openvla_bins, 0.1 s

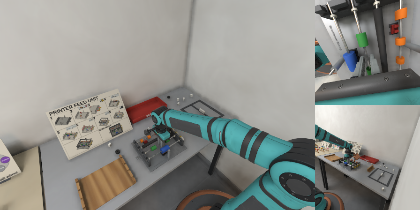R 22 232 920, 1 79 61, -57 -49 66, 16. Camera 793, -1 -79 -61

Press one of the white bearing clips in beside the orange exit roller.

128 119 128 128 124 125 37
